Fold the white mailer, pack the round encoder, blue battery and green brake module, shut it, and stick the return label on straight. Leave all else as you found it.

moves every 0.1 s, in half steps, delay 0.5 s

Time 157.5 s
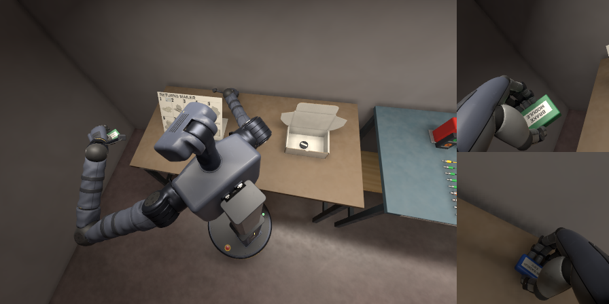C562 R473791508488599509531495595027t516526624i521569625m504567625r487565622l473566609e503743406 L338692376480591535546541421040t516480624i521424625m504426625r488429622l472429609e344695269

R500474500
hold
R500498500
hold
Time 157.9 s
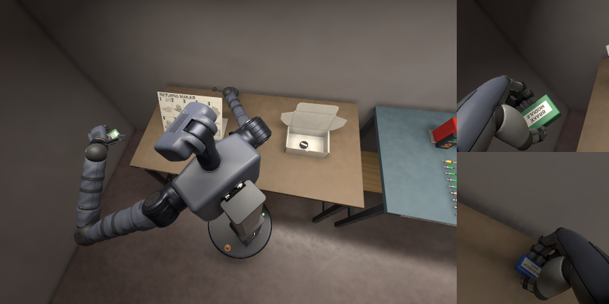C562 R473787508488599509531495595026t516526624i521568625m504566625r488564622l473565609e503742406 L338692376480591535546541421040t516480624i521424625m504426625r488429622l472429609e344695269

R504494499
R513470493 Lt500473492
R524444487
R529432484e530500498
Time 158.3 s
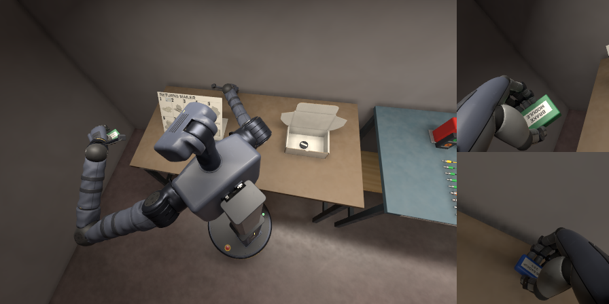C562 R473781508488599509531495595026t516526624i521568625m504566625r487564622l473565609e503742406 L338692376480591535546541421040t516480624i521424625m504426625r488429622l472429609e344695269

R531434482
R535434479
R536434476t500526491
R530434476
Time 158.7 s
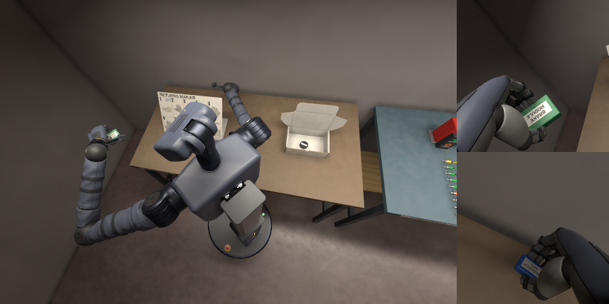C562 R475777508488599510531495595026t516526624i521568625m504566625r487564622l473565609e504742406 L338692376480591535546541421040t515480624i521425625m504426625r488429622l472429609e344695269

R522436475500498498500
R507438474504486499500
R494436473508474498500
R488436472510470498500
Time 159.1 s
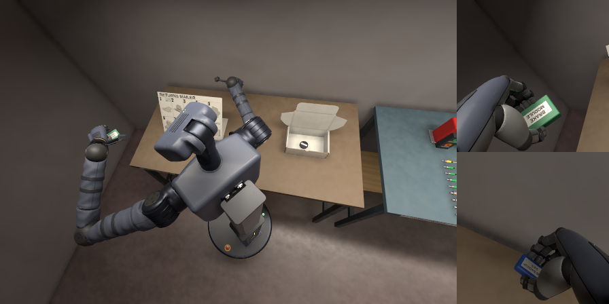C562 R482762503488599510531494595026t516526624i521568625m504566625r487564622l473565609e511743405 L338692376480591535546541421040t515480624i521425625m504426625r488429622l472429609e344695269

R485438468512468500500
R481440465512466500500
R474440464510466500500
R470440463510466500500t500525492r501495498
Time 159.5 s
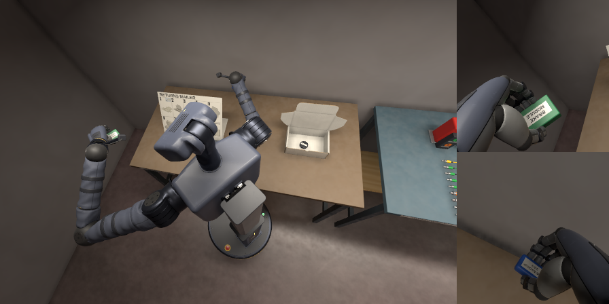C562 R485748498488599511524492597026t515526624i521568625m504566625r487564622l473565609e515742405 L338692376480591535546541421040t515480624i521425625m504426625r488429622l472429609e344695269

R466438462512466500500
R459440457512468500500
R453440456510468500500
R446440456510466500500
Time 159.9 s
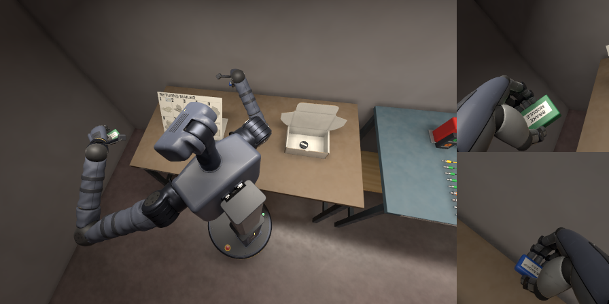C562 R481734490485597517500483598026t515526624i521568625m504566625r487564622l473565609e521742405 L338692376480591535546541421040t515480624i521425625m504426625r488429622l472429609e344695269

R440442453512466500500
R433442450512466500500
R427442449510466500500
R418442447510468500500
